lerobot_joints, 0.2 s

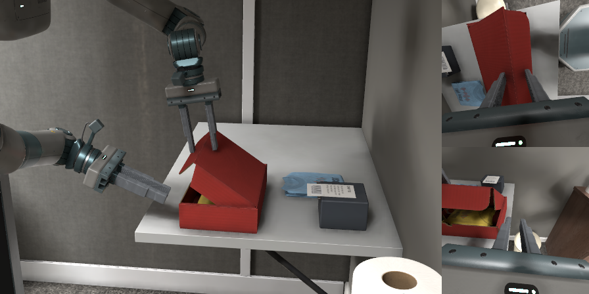R joints 29 44 -98 119 -44 -82 110, 482 -202 111, 92 1 -40, -2 -100 -8, 22. L joints 58 16 -83 102 50 -92 -7, 544 -7 162, 16 0 -99, -99 0 -16, 47. Torso joints 899. Base. Camera 768 -1348 634, -13 94 -33, 99 13 0
{"right_j1.pos": 28.7, "right_j2.pos": 44.5, "right_j3.pos": -98.2, "right_j4.pos": 118.6, "right_j5.pos": -43.9, "right_j6.pos": -81.6, "right_j7.pos": 110.2, "right_grip.pos": 17, "left_j1.pos": 58.2, "left_j2.pos": 15.9, "left_j3.pos": -83.4, "left_j4.pos": 101.6, "left_j5.pos": 50.2, "left_j6.pos": -91.9, "left_j7.pos": -7.4, "left_grip.pos": 37, "t1.pos": 898.9, "forward.pos": 0.0, "left.pos": 0.0, "turn_left.pos": 0.0}

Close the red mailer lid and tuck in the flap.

{"right_j1.pos": 35.3, "right_j2.pos": 49.6, "right_j3.pos": -96.7, "right_j4.pos": 123.0, "right_j5.pos": -27.9, "right_j6.pos": -74.4, "right_j7.pos": 106.9, "right_grip.pos": 17, "left_j1.pos": 58.2, "left_j2.pos": 15.9, "left_j3.pos": -83.5, "left_j4.pos": 101.5, "left_j5.pos": 50.0, "left_j6.pos": -91.8, "left_j7.pos": -7.3, "left_grip.pos": 36, "t1.pos": 898.4, "forward.pos": -0.3, "left.pos": 0.0, "turn_left.pos": 0.0}
